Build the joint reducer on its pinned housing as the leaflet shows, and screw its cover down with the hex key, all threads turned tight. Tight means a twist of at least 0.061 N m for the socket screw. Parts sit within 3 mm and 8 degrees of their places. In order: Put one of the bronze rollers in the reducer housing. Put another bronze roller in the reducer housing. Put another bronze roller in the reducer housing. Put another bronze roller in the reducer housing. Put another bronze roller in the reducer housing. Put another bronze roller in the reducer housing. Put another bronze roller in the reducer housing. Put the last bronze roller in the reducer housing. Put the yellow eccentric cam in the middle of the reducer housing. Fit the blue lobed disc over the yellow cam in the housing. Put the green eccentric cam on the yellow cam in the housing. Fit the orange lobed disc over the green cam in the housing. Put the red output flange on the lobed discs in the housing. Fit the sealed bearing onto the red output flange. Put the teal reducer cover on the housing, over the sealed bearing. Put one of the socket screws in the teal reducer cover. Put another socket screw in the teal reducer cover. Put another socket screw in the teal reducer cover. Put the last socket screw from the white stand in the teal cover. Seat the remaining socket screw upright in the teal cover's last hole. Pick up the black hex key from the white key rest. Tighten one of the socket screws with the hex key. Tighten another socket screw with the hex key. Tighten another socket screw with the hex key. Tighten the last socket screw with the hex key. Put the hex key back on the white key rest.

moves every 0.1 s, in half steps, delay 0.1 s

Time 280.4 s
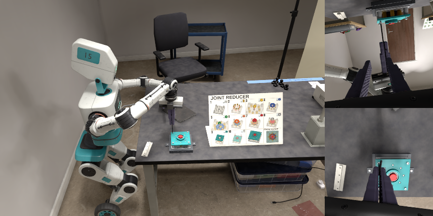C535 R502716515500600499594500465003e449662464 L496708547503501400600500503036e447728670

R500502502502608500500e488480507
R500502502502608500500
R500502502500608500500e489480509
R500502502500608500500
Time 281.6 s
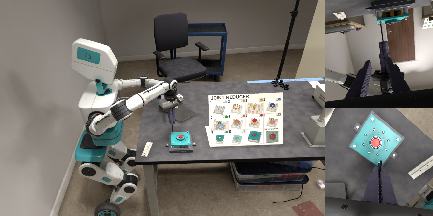C535 R502716516500600500404500472003e444654468 L496708547503501400600500503036e447728670

R500502502500610502500
R500500502500600502500
R500490500500556500500
R500482500502502500500
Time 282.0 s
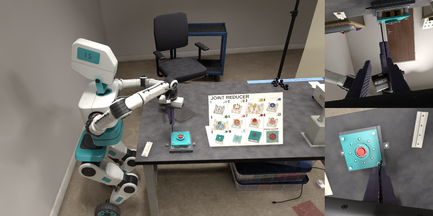C535 R503716516500600499407500537003e444653470 L496708547503501400600500503036e447728670

R500480500502446500500
R500492500500404500500
R500500498498388500500e513520487
R500502498500386500500
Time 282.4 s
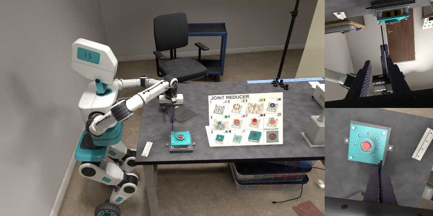C535 R503713516500600500403500477003e446656468 L496708547503501400600500503036e447728670

R500502500500386500500e507514491
R500502500500386500500
R498500500500384498500e507516491
R500502498500386500500
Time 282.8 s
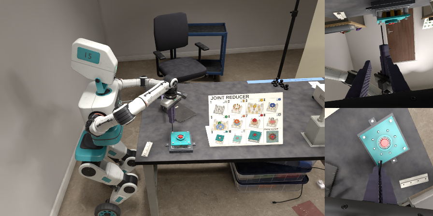C535 R502713516500600500456500410003e448660465 L496708547503501400600500503036e447728670

R500502498500386500500e512518495
R500502500500386500500
R500502500498386500500
R502502500500386498500e510516497
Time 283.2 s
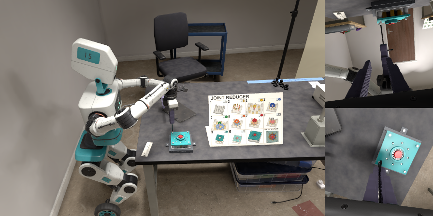C535 R502714516500600500541500409003e451665464 L496708547503501400600500503036e447728670

R500502500500384500500
R500500500500384500500e508514497
R502502498500386500500
R500502500500386498500
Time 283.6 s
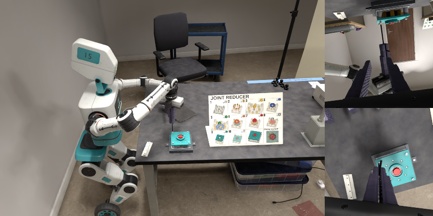C535 R503714516499600500597501474003e453668464 L496707547503501400600500503036e447728670

R500502500500386498500e508514497
R500500500500386500500e504504502
R502500500500386500500e498496502
R502502502500384500500
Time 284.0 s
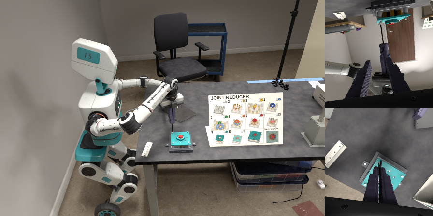C535 R503714515500600500582500558003e453670463 L496708547503501400600500503036e447728670

R500502502500384498500e502502500
R500502500500386498500e496494498
R500500500500386500500
R500500500500394500500e506510500
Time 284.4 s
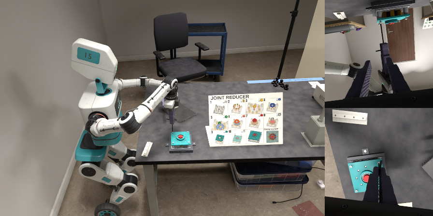C535 R503715516500600500507500600003e454671463 L496708547503501400600500503036e447728670

R500502500500434500500
R500500500500478500500
R500500500
R500500500500500500500
